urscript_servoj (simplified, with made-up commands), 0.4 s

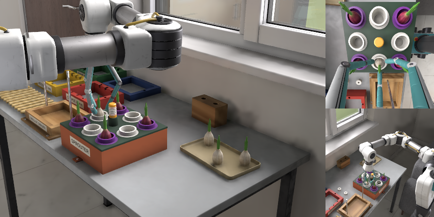R joints 97 19 -87 95 -90 92 105, 487 59 109, 0 1 -100, -88 48 1, 39, tips 0 -25 199, 23 13 200, -22 13 199. Torso joints 253. Base. Camera -128 -1004 605, 59 72 -38, 78 -63 0
servoj([1.6848, 0.3264, -1.5246, 1.6584, -1.5782, 1.6070, 1.8300])
rq_move(199)
set_thumb([0.000, -0.025, 0.199])
set_index([0.023, 0.013, 0.200])
set_middle([-0.022, 0.013, 0.199])
set_torso([0.253])
set_base([0.000, 0.000, 0.0000])

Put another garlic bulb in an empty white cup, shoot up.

servoj([1.7812, 0.3514, -1.4537, 1.6127, -1.4835, 1.7043, 1.7846])
rq_move(198)
set_thumb([0.000, -0.026, 0.199])
set_index([0.023, 0.012, 0.200])
set_base([0.000, 0.000, 0.0001])
